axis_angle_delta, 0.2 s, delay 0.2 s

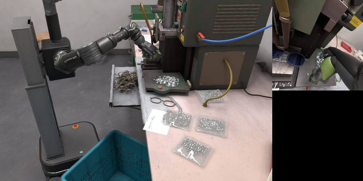R 553 -224 924, 14 14 -98, 72 -70 0, 31, tips 19 19 98, 19 82 97, 7 50 70, -12 46 64, -26 44 58. Camera 37 -1323 1488, 30 79 -54, 94 -35 0

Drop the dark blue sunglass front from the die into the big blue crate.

position: 0.3 0.5 0.0; rotation: 0.92 -0.02 0.38 0.2; gripper: 3.2; thumb: 0.0 0.0 0.0; index: -0.1 0.0 0.1; middle: 0.0 0.0 0.0; ring: 0.0 0.0 0.0; little: 0.0 0.0 0.0
